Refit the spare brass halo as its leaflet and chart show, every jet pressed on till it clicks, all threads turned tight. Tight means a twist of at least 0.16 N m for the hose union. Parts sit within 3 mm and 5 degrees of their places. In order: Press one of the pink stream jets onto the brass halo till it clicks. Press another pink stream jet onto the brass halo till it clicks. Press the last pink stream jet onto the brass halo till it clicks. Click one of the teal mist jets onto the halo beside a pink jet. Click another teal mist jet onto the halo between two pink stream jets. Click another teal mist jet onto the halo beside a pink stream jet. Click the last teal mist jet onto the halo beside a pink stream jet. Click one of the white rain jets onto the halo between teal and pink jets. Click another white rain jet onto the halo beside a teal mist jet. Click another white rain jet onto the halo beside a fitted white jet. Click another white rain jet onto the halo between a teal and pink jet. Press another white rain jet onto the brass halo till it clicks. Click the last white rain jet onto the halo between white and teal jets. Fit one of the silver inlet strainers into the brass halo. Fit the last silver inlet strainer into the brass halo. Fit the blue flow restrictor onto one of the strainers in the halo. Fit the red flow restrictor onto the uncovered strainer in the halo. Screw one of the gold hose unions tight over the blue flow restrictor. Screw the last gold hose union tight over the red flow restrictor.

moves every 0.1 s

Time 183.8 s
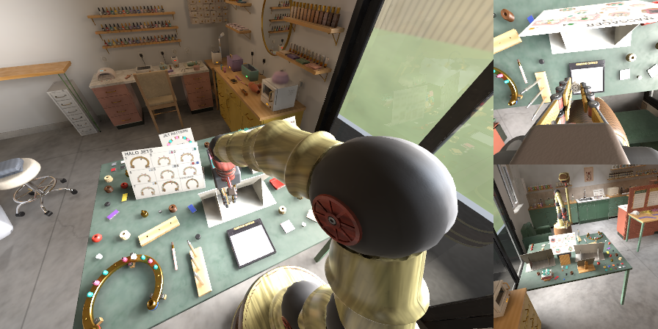C546 R478656344501600501595499532019e528535267

R454499469499494501500
R453500469499494501500
R453500469499495501500
R453499468500495502500
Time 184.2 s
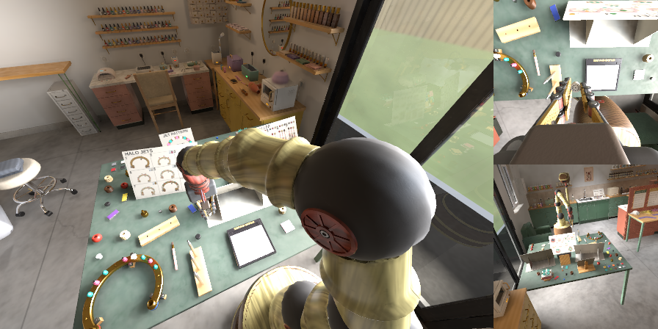C546 R459656331502600500592498540019e523535267

R453498468500494502500
R453498468499494501500
R453499469499494501500
R453500469499494501500
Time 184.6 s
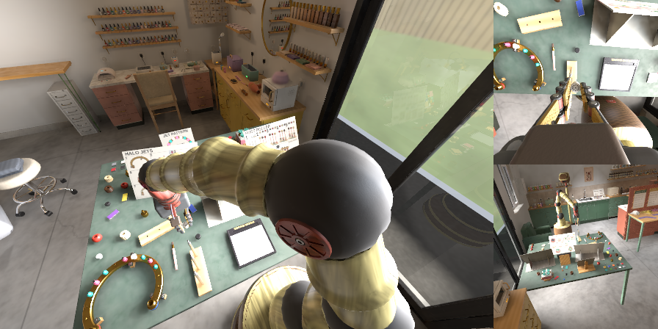C546 R439656318501600501588498548019e516536268

R453499469499494501500
R453499469499494502500
R453502469499494502500
R455508469500495501500
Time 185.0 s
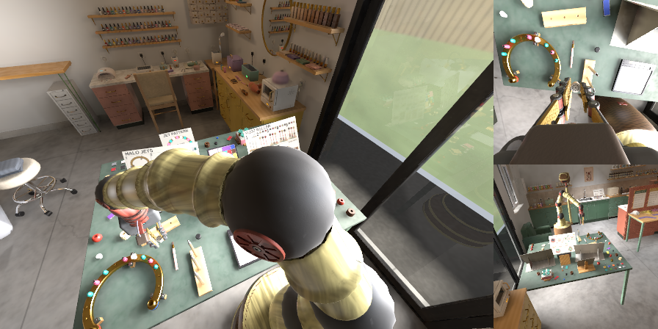C546 R420657306501600500583499555019e505539269

R457518471500495501500
R463530475499495501500
R473542482
R483550488499498501500
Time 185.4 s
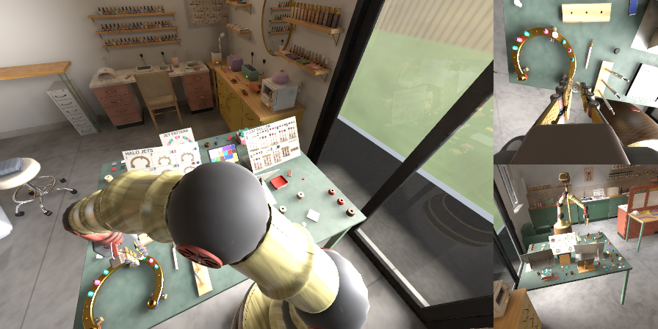C546 R404669296502600500580499560019e491545270

R492553494500499502500
R498555498
R501556499
R502554500
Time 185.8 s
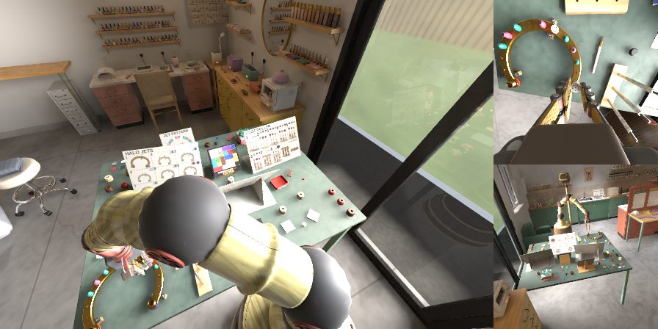C546 R402692294501600500579500561019e479554272

R501547500
R501536500
R501525500
R501515500
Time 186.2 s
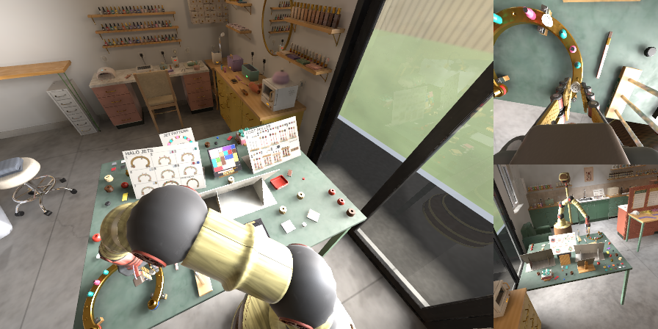C546 R402708294500600500579500561019e472562274

R502509500
R502504500
hold
R501499499
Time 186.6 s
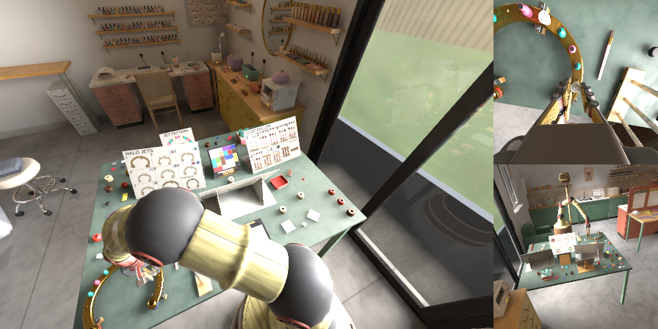C546 R402711294500600500579500561019e470563275

hold
hold
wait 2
R503498501
hold
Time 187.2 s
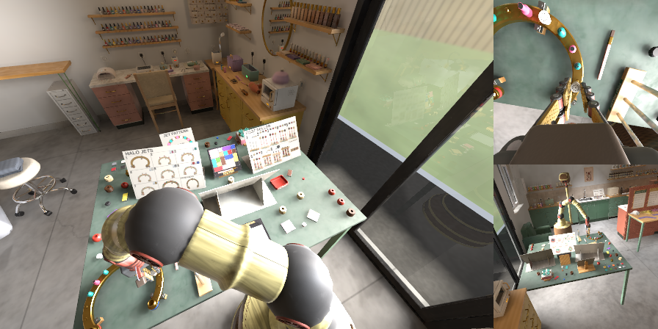C546 R402711294500600500579500561019e470563275

hold
hold
hold
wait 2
R503507499
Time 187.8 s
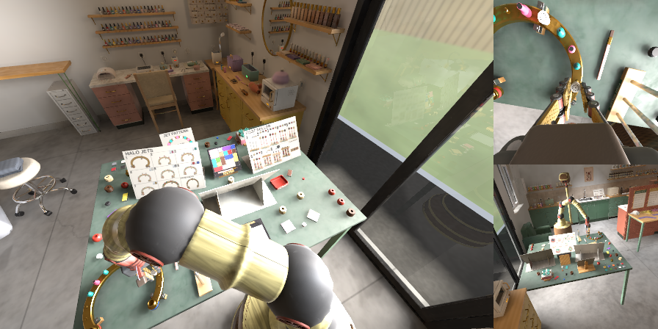C546 R402711294500600500579500561019e471563275

R504515499
R504517499
R502512499
R501508499
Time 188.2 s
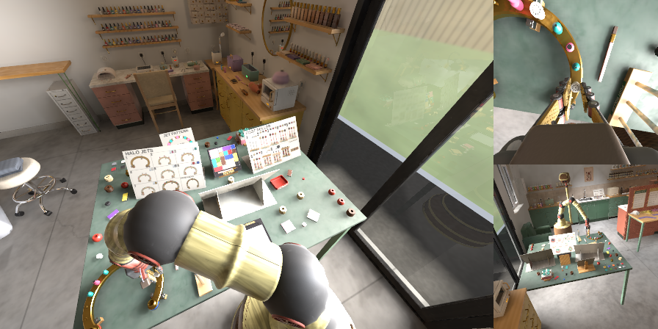C546 R403717294500600500579500561019e468567276

R502506499
hold
R501501499
hold
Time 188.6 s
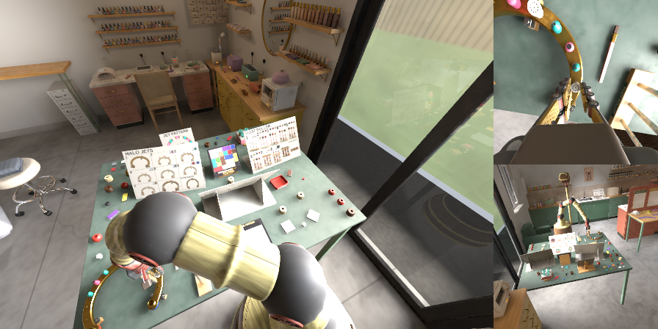C546 R403719294500600500579500561019e467568276

hold
R502502499
R502504499
R502506499
R502509499
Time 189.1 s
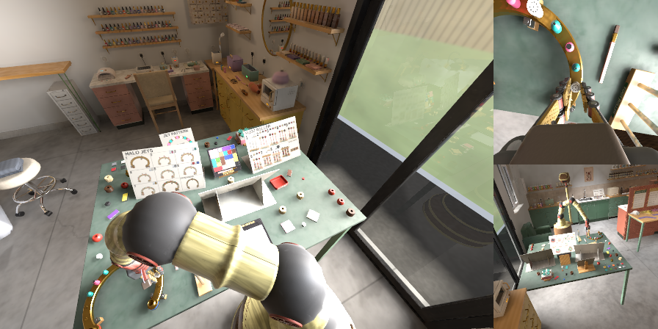C546 R403720294500600500579500561019e466568276

R502511499
R502512499
R502510499
R502512499
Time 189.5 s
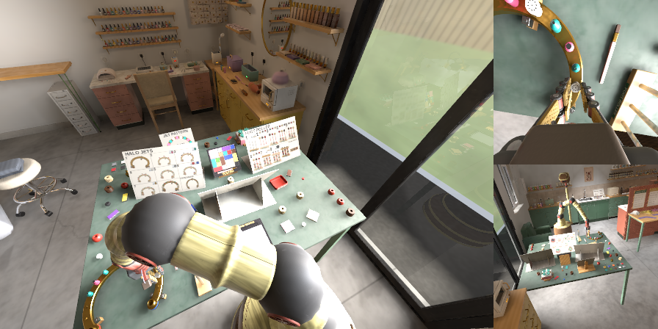C546 R402721294500600500579500561019e464569277

hold
R502511499
R502508499
R502503499
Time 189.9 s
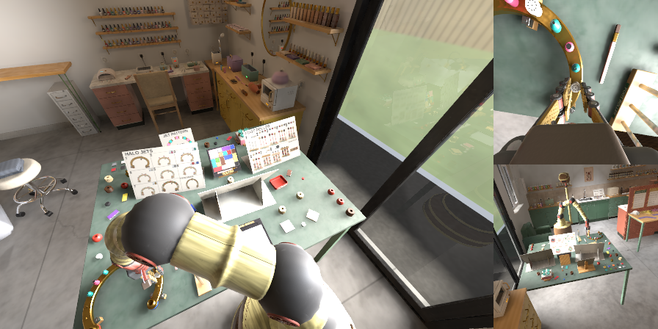C546 R402721294500600500579500561019e464569277

R502499499
R502496499
hold
hold
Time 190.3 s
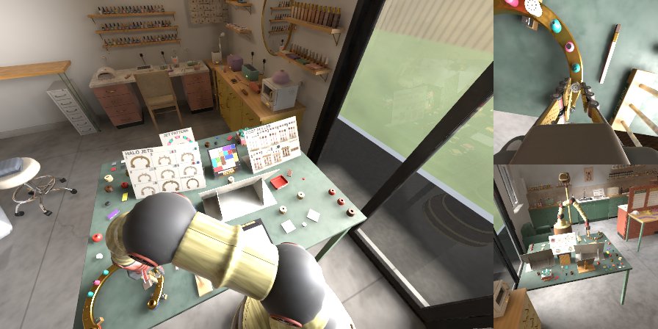C546 R404721294500600500579500561019e467568276

R502496499500500500512
hold
hold
hold
hold
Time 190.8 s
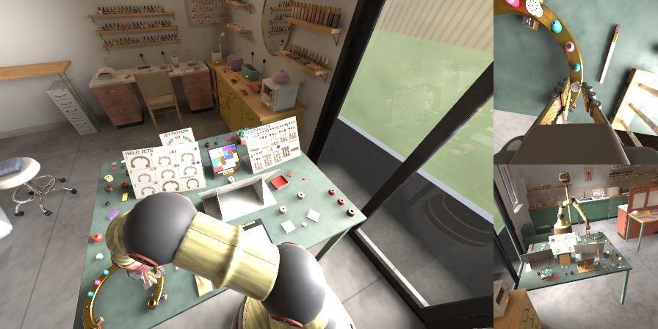C546 R403720294500600500579500561028e467568276

hold
R501499500
hold
R501491500
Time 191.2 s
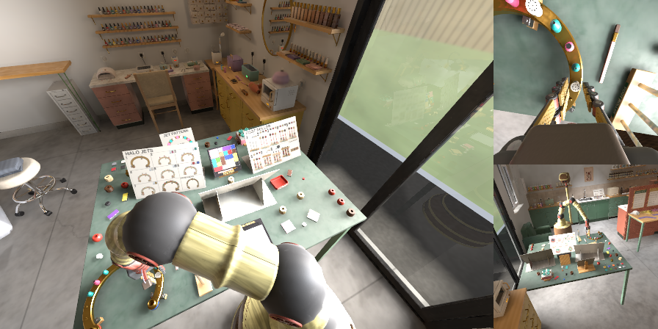C546 R404720294500600500579500561031e467568276

R502479499
R501465499
R501453499
R501445500
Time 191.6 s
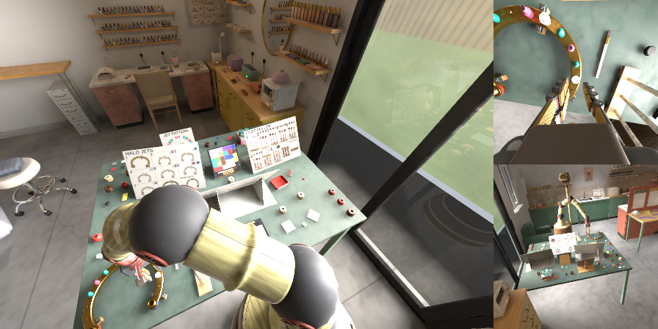C546 R403705294500600500579500561031e473561274

R501442500
R502442501
R504442502
R510444507500502499500
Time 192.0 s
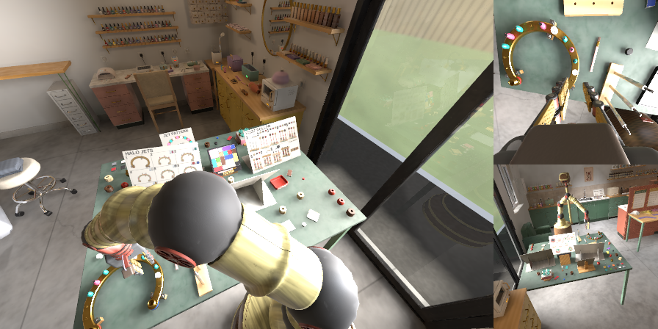C546 R404684294500600500579500561031e485550271

R518447513500504499500
R529456520500507500500
R538468527500509500500
R544481531500510499500
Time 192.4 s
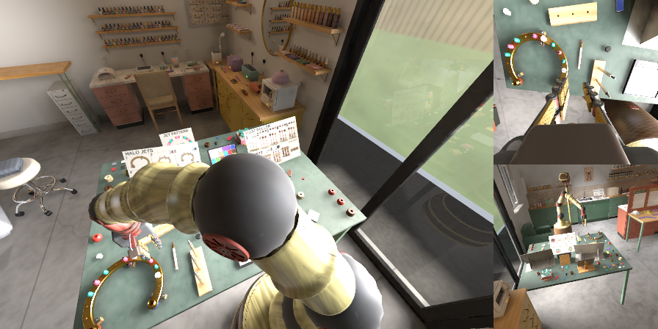C546 R416665304499600500585501552031e499542270

R545490533500510499500
R546496534500511499500
R547499534500511499500
R548499534500511499500
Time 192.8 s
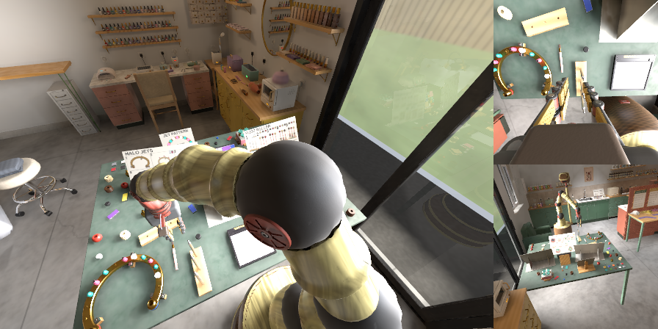C546 R435664318499600499592501538031e510539271

R548499534501511499500
R548499534501511499500
R549499534501511499500
R549499533501511499500
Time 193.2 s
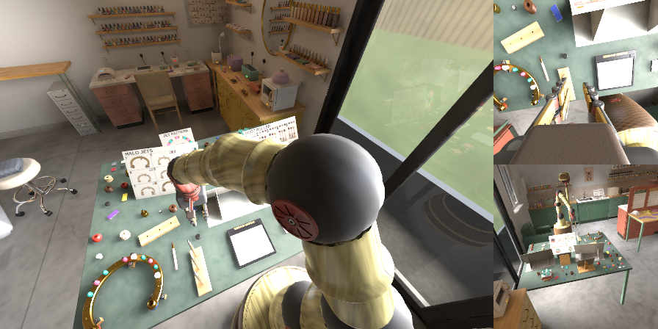C546 R452664330499600499597501525031e518537272

R550499532501511499500
R551499529501511499500
R553499527501512499500
R554499525501512499500
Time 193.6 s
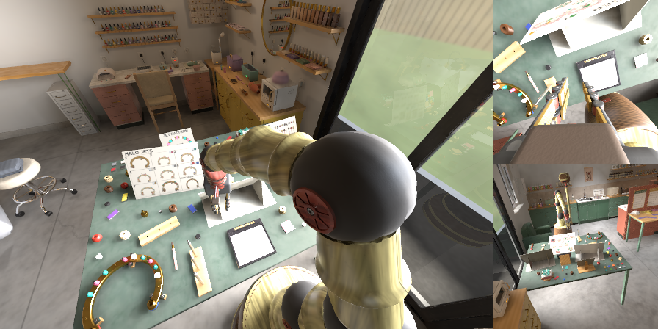C546 R472664342499600499600501509031e524536271

R555500522501512499500
R556500520501512499500
R557499518501512498500
R558499515500512498500
